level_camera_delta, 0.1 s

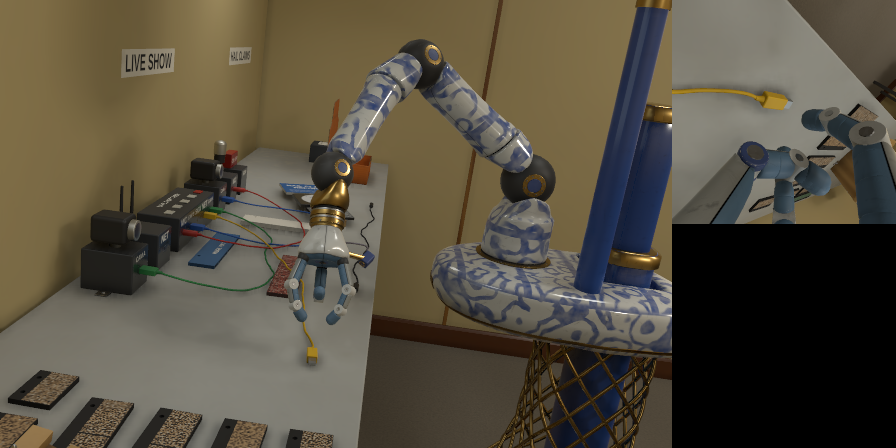R 20 440 1006, 0 84 -54, -1 -54 -84, 39, tips 0 29 106, 23 14 146, -23 13 147. Base. Camera 508, 3 27 96, 99 -12 0

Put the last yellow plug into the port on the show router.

R500500500500500500501t500500497i500500500m500500500 B500500500
